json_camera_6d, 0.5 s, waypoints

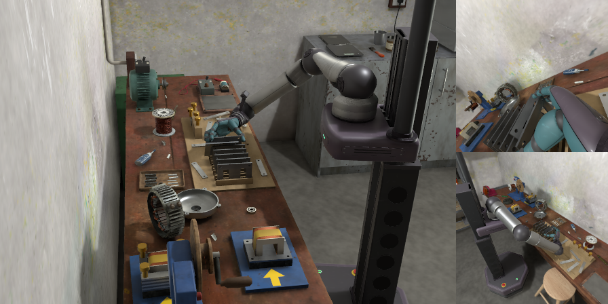R -4 -47 2038, 16 63 -76, -98 -1 -22, 96, tips 13 -14 121, 21 105 123, 4 114 121, -14 113 119, -29 105 102. Base. Camera 994, 2 -89 -46
{"arm": {"position": [-0.004, -0.047, 2.038], "rotation": [0.144, -0.773, -0.618, -0.976, -0.010, -0.216], "gripper": 0.096, "thumb": [0.013, -0.014, 0.121], "index": [0.021, 0.105, 0.123], "middle": [0.004, 0.114, 0.121], "ring": [-0.014, 0.113, 0.119], "little": [-0.029, 0.105, 0.102]}, "base": [0.000, 0.000, 0.000]}

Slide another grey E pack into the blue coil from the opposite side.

{"arm": {"position": [-0.005, -0.055, 2.036], "rotation": [0.144, -0.772, -0.619, -0.977, -0.011, -0.213], "gripper": 0.094, "thumb": [0.014, -0.007, 0.123], "index": [0.021, 0.103, 0.124], "middle": [0.004, 0.109, 0.122], "ring": [-0.012, 0.106, 0.121], "little": [-0.029, 0.105, 0.102]}, "base": [0.000, 0.000, 0.000]}
